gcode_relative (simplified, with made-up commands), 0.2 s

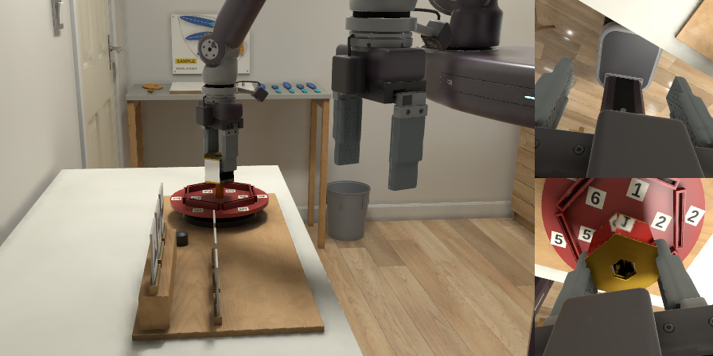R 353 -516 123, 1 1 -100, 20 -98 -1, 57. L 404 89 273, 0 0 -100, 0 -100 0, 94. Base. Camera 771 620 444, -40 -87 -28, -91 42 1

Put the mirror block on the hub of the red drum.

T1 G91 G1 X0.0 Y-0.2 Z-8.8 A-0.1 B0.2 C0.0 S47.3
